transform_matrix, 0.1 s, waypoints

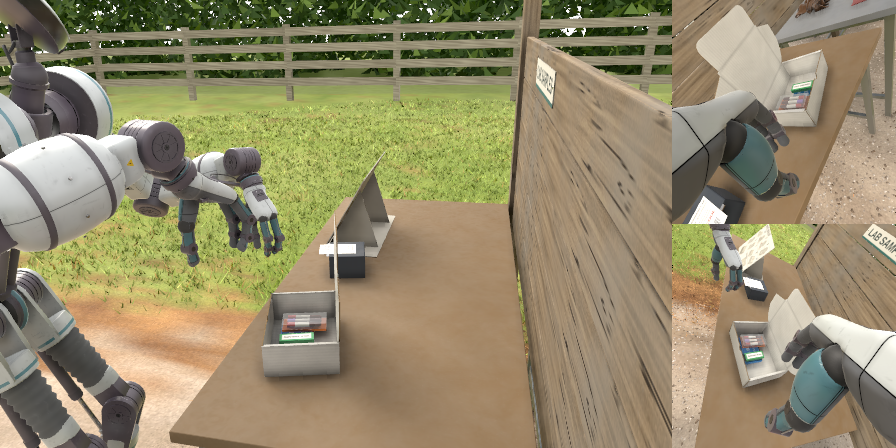R 518 -238 352, 0 -1 -100, 63 77 0, 80, tips 21 8 153, 30 108 154, 6 108 154. L 518 243 157, 1 0 -100, -65 76 -1, 45, tips 22 -25 153, 29 -91 155, 5 -91 155. Base. Camera 798 -1221 758, -5 94 -34, 100 4 -3
right matrix: -0.773 0.634 0.000 0.518 0.634 0.773 -0.005 -0.238 -0.003 -0.004 -1.000 0.352; gripper: 0.080; thumb: 0.021 0.008 0.153; index: 0.030 0.108 0.154; middle: 0.006 0.108 0.154
left matrix: -0.758 -0.652 0.007 0.518 -0.652 0.758 -0.004 0.243 -0.003 -0.008 -1.000 0.157; gripper: 0.045; thumb: 0.022 -0.025 0.153; index: 0.029 -0.091 0.155; middle: 0.005 -0.091 0.155
base: 0.000 0.000 0.000

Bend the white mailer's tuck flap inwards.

right matrix: -0.701 0.709 0.074 0.545 0.712 0.701 0.030 -0.208 -0.031 0.074 -0.997 0.356; gripper: 0.066; thumb: 0.021 0.017 0.153; index: 0.030 0.100 0.154; middle: 0.005 0.101 0.154
left matrix: -0.855 -0.518 0.016 0.542 -0.518 0.854 -0.040 0.208 0.008 -0.042 -0.999 0.153; gripper: 0.048; thumb: 0.022 -0.024 0.153; index: 0.029 -0.090 0.155; middle: 0.005 -0.093 0.155
